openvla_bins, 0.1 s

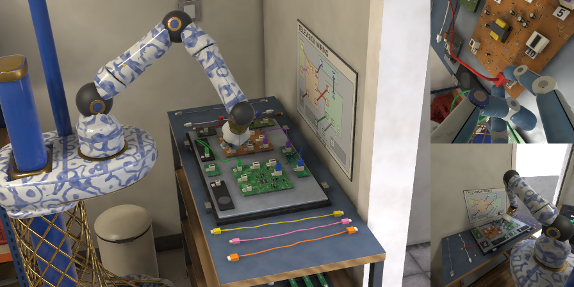R 58 -3 2005, -8 34 94, 20 93 -32, 22, tips 0 29 102, 16 2 149, -13 1 148. Base. Camera 1053, -6 -87 -49

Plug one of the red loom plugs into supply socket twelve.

128 128 129 112 131 125 13 128 128 128 128 128 128 128 128 128 128 128 128
